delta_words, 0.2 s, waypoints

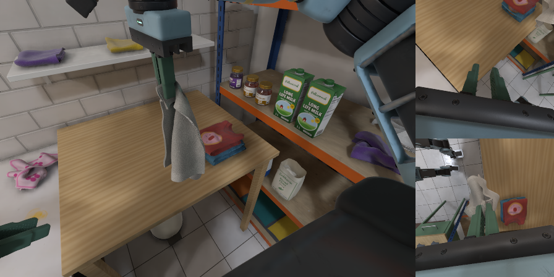R -74 149 306, 0 100 1, -62 -1 78, 5. L -306 330 137, 25 68 69, 94 1 -35, 22. Base. Head -26 41. Camera 1399, 0 66 75, 100 0 0

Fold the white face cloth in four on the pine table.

R down 2 away 6 tipaway 0 close 5 L left 1 down 2 away 5 tipleft 1 B580457543
